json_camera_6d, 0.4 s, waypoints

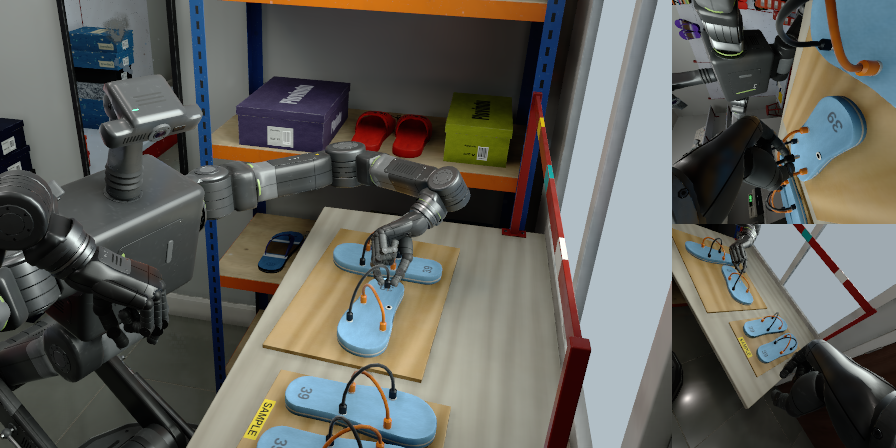R -251 142 830, -3 89 45, 97 -9 24, 10, tips 15 29 124, 15 65 125, 6 44 74, -10 41 66, -22 39 59. L 102 108 1282, -12 94 -33, 99 8 -11, 2, tips 15 -35 123, 16 -60 124, 7 -44 66, -10 -42 59, -21 -41 54. Base. Camera 766, 3 -89 -45
{"right": {"position": [-0.251, 0.142, 0.830], "rotation": [-0.251, -0.447, 0.858, 0.968, -0.087, 0.237], "gripper": 0.010, "thumb": [0.015, 0.029, 0.124], "index": [0.015, 0.065, 0.125], "middle": [0.006, 0.044, 0.074], "ring": [-0.010, 0.041, 0.066], "little": [-0.022, 0.039, 0.059]}, "left": {"position": [0.102, 0.108, 1.282], "rotation": [0.077, 0.343, 0.936, 0.990, 0.084, -0.112], "gripper": 0.002, "thumb": [0.015, -0.035, 0.123], "index": [0.016, -0.060, 0.124], "middle": [0.007, -0.044, 0.066], "ring": [-0.010, -0.042, 0.059], "little": [-0.021, -0.041, 0.054]}, "base": [0.000, 0.000, 0.000]}

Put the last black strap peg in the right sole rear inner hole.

{"right": {"position": [-0.251, 0.142, 0.830], "rotation": [-0.251, -0.449, 0.858, 0.968, -0.087, 0.237], "gripper": 0.011, "thumb": [0.015, 0.029, 0.124], "index": [0.015, 0.065, 0.125], "middle": [0.006, 0.044, 0.074], "ring": [-0.010, 0.040, 0.065], "little": [-0.021, 0.040, 0.059]}, "left": {"position": [0.108, 0.131, 1.291], "rotation": [0.105, 0.421, 0.901, 0.981, 0.105, -0.163], "gripper": 0.000, "thumb": [0.015, -0.038, 0.123], "index": [0.016, -0.057, 0.124], "middle": [0.007, -0.044, 0.066], "ring": [-0.011, -0.042, 0.059], "little": [-0.021, -0.040, 0.054]}, "base": [0.000, 0.000, 0.000]}
